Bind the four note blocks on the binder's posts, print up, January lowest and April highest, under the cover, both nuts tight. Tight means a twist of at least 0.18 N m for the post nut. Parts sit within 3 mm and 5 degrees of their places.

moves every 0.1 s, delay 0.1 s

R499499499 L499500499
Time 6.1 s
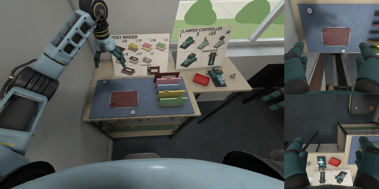C557 R630583297500600500400500495111t519434631i519566631m481566631r481434631e621524220 L463590357500600500600500504112t519566631i519434631m481434631r481566631e421564299

B501497501
B503489505
R500500499 L500499499 B506479510
B509468515
B512459519
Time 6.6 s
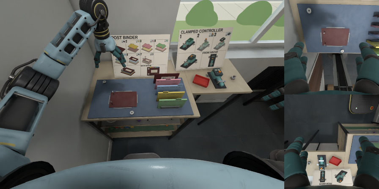C557 R630582297500600500400500496111t519434631i519566631m481566631r481434631e621524220 L463591358500600500600500504112t519566631i519434631m481434631r481566631e422564300

B515452522
B516447524
B517443525
B517443526
B517445526
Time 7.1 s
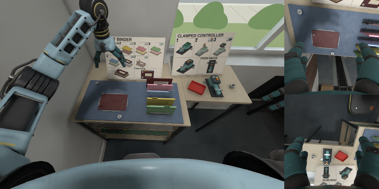C557 R630583297500600500400500496111t519434631i519566631m481566631r481434631e618524219 L463590357500600500600500504112t519566631i519434631m481434631r481566631e419564299

B516448524
B514454521
B511462517
B508471513
B505481509
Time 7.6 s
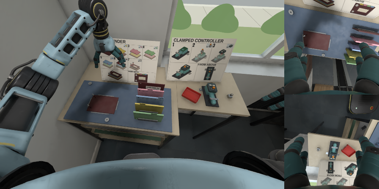C557 R629583296500600500400500496111t519434631i519566631m481566631r481434631e619524220 L462590357500600500600500504112t519566631i519434631m481434631r481566631e420564299

hold
hold
hold
L499501498500500499500 B500499500
L505505499500498496500
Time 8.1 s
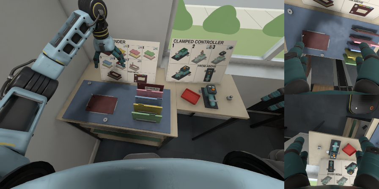C557 R630582297500600500400500495111t519434631i519566631m481566631r481434631e621524220 L463590357500600500600500504112t519566631i519434631m481434631r481566631e422564300

L510513498499494491500
L514523496498489483500e488519490
L516532492496482474500e480526484
L519536487493474465500e472534476
L523535483489465457500e467541467
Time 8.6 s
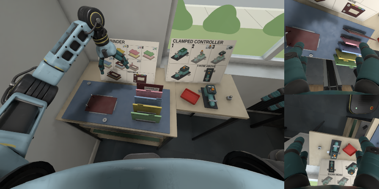C557 R630583297500600500400500495111t519434631i519566631m481566631r481434631e620524220 L467598356519598499597481517112t519566631i519434631m481434631r481566631e418569297

L525529480483457451500e463544457
L521519479475449446500e460544447
L512507479466443443500e457539437
L497496481457438440500e456531429
L481487485448436439500e456521423
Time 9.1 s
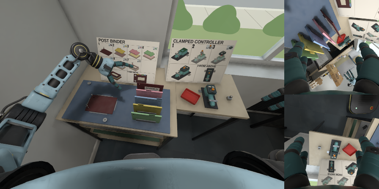C557 R630583297500600500400500496111t519434631i519566631m481566631r481434631e621524220 L478607349576564507537447576112t519566631i519434631m481434631r481566631e404586280

L465484489441436438500e458508421
L453486493437438438500e461495423
L444493494434440439500
L440504493434442440500
L441516489435445443500
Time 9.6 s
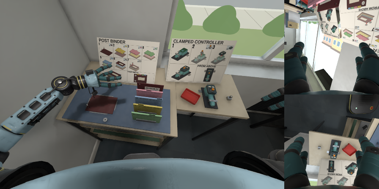C557 R630583297500600500400500496111t519434631i519566631m481566631r481434631e621524221 L464601347583516553445532577112t519566631i519434631m481434631r481566631e387588251

L445528484438448448500
L452537478443451454500
L460543472448455461500
L468545467454459468500e488463491
L476542465460465475500e490467497
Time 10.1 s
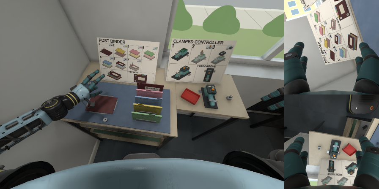C557 R630583297500600500400500496111t519434631i519566631m481566631r481434631e621524221 L442615339544533584473594477112t519566631i519434631m481434631r481566631e377571233

L482535466468471482500e493472502
L488527472476478488500e495480503
L492518480485486493500e497486503
L496509488e498492501
L498504494496497498500
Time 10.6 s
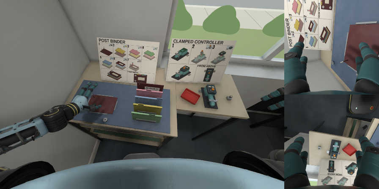C557 R630583297500600500400500496111t519434631i519566631m481566631r481434631e621525221 L437625330527552581500584446112t519566631i519434631m481434631r481566631e375564234

L499501497
hold
hold
hold
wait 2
L499499498
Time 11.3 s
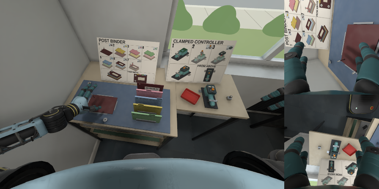C557 R630583297500600500400500496111t519434631i519566631m481566631r481434631e621524221 L436626329527554580502583444112t519566631i519434631m481434631r481566631e375563234

hold
hold
hold
hold
R492501500500498500500t500507500i500493500m500493500r500507500 L500500499499500501500
R482504502500495500500t500512500i500488500m500488500r500512500 L500501500498500501500
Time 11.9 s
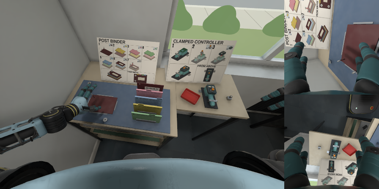C557 R630583297500600500400500496111t519434631i519566631m481566631r481434631e621524221 L436626329527554580502583444112t519566631i519434631m481434631r481566631e375562234

R468507505500490500500t500511500i500489500m500489500r500511500 L500501501497500502500
R456510508500486500500t500511499i500489499m500489499r500511499 L500502501495500502500
R446512510500484500500t500511500i500489500m500489500r500511500 L500502502493500502500
R441513510500482501500t500511500i500489500m500489500r500511500 L501502502492500503500
R439514510500481501500t500512500i500488500m500488500r500512500 L501503502491500503500
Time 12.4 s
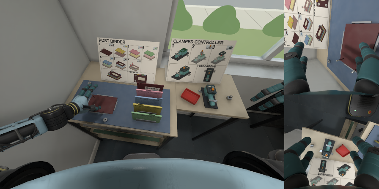C557 R615586300501600499402500480079t519453631i519548631m481548631r481452631e623526225 L436627329525559576500579439112t519566631i519434631m481434631r481566631e375563236

R438514510500481501500t500512500i500489500m500489500r500511500e513521530 L502503502490500503500
R437514511501481501500t500512500i500489500m500489500r500511500 L503504502489500503500
R437514511501481501500t500512500i500488500m500488500r500512500 L504504502488501504500
R437514511501481501500t500512500i500488500m500488500r500512500 L503504502488501504500
R438514511500481501500t500512500i500488500m500488500r500512500 L503504502488501504500
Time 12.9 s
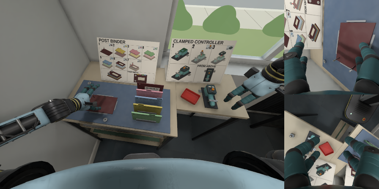C557 R593591304501600499409500458048t519469631i519534631m481534631r481466631e627533236 L437628330522570568497571429112t519566631i519434631m481434631r481566631e376568238

R438514511500481501500t500505500i500488500m500488500r500512500 L503504502489500504500
R438514511501481501500t500505500i500494500m500494500r500506500 L504503502489500503500
R437514511501481501500t500501500e474568567 L503504502489500503500
R436514511501481501500t500507498i500492497m500492497r500508497e468547564 L503503502489500504500
R436514510501481500500t500501499i500498499m500498499r500502499e466526560 L503504502489500504500
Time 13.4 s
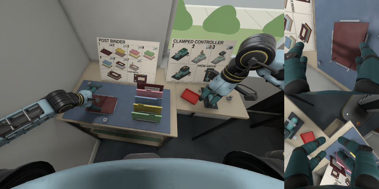C557 R569597309500600499424500436024t519481631i519521632m481521632r481479631e625561261 L438630331519581556493558419112t519566631i519434631m481434631r481566631e379575242

R436513510501481500500t500505498i500492497m500492497r500508497e465511556 L503504502489500504500
R437513510500481500500t500498501i500501501m500501501r500499501e464500553 L503504502489500504500
R438514510500481501500e461493550 L503504502489501504500
R439514510500481501500e460492546 L503503502489500504500
R439514511501481501500e455497542 L503503502489500503500
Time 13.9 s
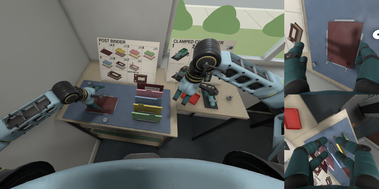C557 R541603314501600499445500416018t519482631i519517631m481517631r481483631e608567288 L439633332514590542490543410112t519566631i519434631m481434631r481566631e384584250

R439514511501481501500 L503503503489500503500
R439515511501480501500 L503504502489500504500
R438515510500481501500 L503504503489500504500
R439516510500481501500 L504503502489500504500
R445521509500483501500 L504504502489500504500
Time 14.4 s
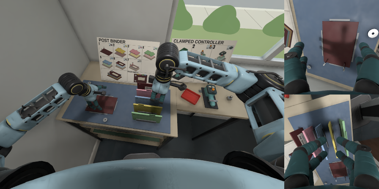C557 R519608318501600499467500406019t519482631i519518631m481518631r481482631e591568300 L440634333510595529488530405112t519566631i519434631m481434631r481566631e389587256

R454527508501485502500 L504503502489501504500
R468534505501490502500 L504504502489501504500
R482538503 L504503503489500504500
R493539501 L504503502490500504500
R499537500501499501500 L504503502491500504500
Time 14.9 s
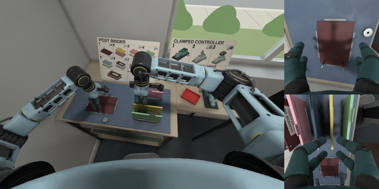C557 R502619321501600499485500401019t519482631i519518631m481518631r481482631e576572304 L441636334505599513486514402112t519566631i519434631m481434631r481566631e395589264

R501535499 L503503501492500503500
R501533499 L503502501493500502500
R501530499 L502501501495500502500
R501526499 L502501500496500502500
R501517499
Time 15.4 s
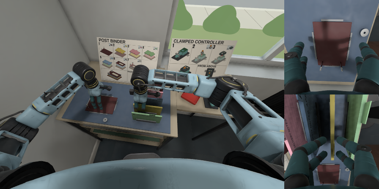C557 R501633321501600500486500401019t519482631i519518631m481518631r481482631e575577302 L442637334501600502486502401112t519566631i519434631m481434631r481566631e399590270

hold
L501499499
hold
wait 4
R501499498 L502499499
hold
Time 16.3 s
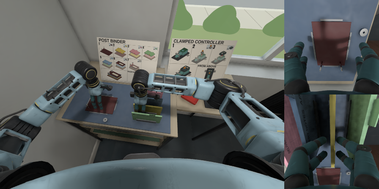C557 R501638321500600500486500401019t519482631i519518631m481518631r481482631e575579302 L442637335500600500486500401112t519566631i519434631m481434631r481566631e400590271

hold
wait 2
Rt500505500i500495500m500495500r500505500
hold
Rt500505500i500495500m500495500r500505500
Rt500505500i500495500m500495500r500505500
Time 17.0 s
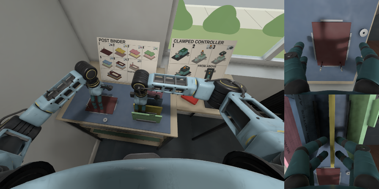C557 R501638321500600500486500401013t519485631i519515631m481515631r481485631e575579302 L443637335500600500486500401112t519566631i519434631m481434631r481566631e400590271

Rt500505500i500495500m500495500r500505500
Rt500505500i500495500m500495500r500505500
Rt500500499i500500499m500500499r500503500
Rt500510495i500485493m500485493r500514493
Rt500519489i500471482m500471482r500528483
Rt500526484i500463473m500462473r500536473
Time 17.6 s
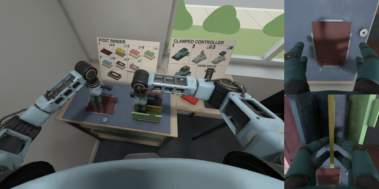C557 R501638321500600500486500401003t519491630i519510631m481510631r481491631e575579302 L442637335500600500486500401112t519566631i519434631m481434631r481566631e400590271

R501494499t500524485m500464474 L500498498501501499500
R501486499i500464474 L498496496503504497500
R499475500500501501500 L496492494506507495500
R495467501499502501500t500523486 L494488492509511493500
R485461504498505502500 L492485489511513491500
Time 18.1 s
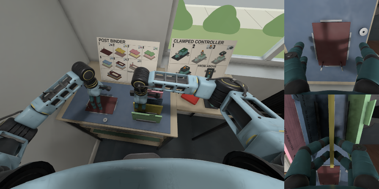C557 R501633321500600500485500401001t519492630i519509630m481509630r481492630e575578302 L442636334503600504481504402112t519566631i519434631m481434631r481566631e398590269

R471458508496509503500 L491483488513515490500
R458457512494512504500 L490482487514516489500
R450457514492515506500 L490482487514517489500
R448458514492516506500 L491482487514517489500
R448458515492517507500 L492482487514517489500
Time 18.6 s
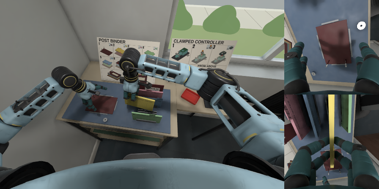C557 R487617326494600493472492404001t519492630i519509630m481509630r481492630e565572306 L438630330519596519464525410112t519566631i519434631m481434631r481566631e387584256

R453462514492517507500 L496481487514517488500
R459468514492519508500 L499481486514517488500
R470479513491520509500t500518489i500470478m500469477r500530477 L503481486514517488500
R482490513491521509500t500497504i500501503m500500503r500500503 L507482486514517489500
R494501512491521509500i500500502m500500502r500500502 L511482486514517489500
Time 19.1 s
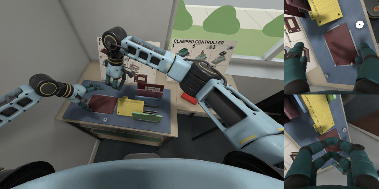C557 R469604332481597483448475418000t519496629i519505630m481505629r481495629e547565306 L438622324542585531449550430112t519566631i519434631m481434631r481566631e377567242

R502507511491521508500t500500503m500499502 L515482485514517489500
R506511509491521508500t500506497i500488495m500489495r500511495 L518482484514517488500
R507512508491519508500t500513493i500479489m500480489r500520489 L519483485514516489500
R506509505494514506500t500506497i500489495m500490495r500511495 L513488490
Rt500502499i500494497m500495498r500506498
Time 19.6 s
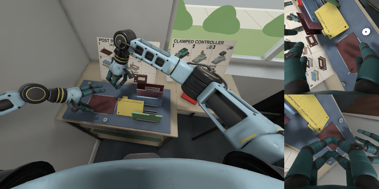C557 R469607336467592478433461437000t519495630i519506631m481505631r481495631e550569306 L444615319559573534445568451112t519566631i519434631m481434631r481566631e375549239

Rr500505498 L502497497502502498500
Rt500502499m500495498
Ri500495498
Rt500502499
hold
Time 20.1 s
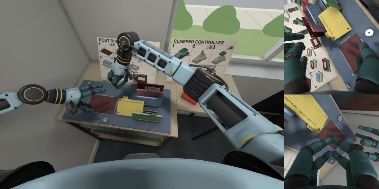C557 R470608336464591479431458441000t519493631i519506631m481506631r481494631e553571306 L445614319562570534445571455112t519566631i519434631m481434631r481566631e375545239

Rm500496498r500505498
R502503500500497501500t500498499i500500498m500500498r500500498
R503508500500494501500t500490501i500510500m500510500r500490500
R505515502501490503500t500484500i500517500m500516500r500483500
R508521503501486504500m500515500
R509526504502482505500t500492500m500510500
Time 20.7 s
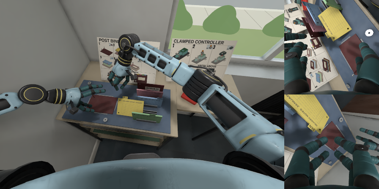C557 R470611337464590476436458436018t519482631i519517631m481517631r481483631e552572305 L445614319562570534445571455112t519566631i519434631m481434631r481566631e375545239

R510529505502479505500m500504500
R510531506502478505500i500501500
R510531506502478505500
R510531506502478505500t500501500
R509531505502479505500i500499500m500499500r500501500
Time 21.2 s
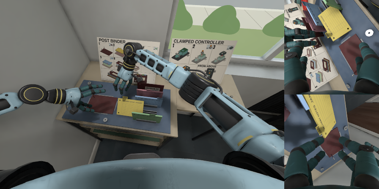C557 R474624339466588467463455419029t519477631i519523631m481523631r481477631e548574304 L445614319562570534445570455112t519566631i519434631m481434631r481566631e375545239

R509535504502482504500
R507538503502486503500
R505536501501491502500
R503530500501495501500
R503520498e466490488
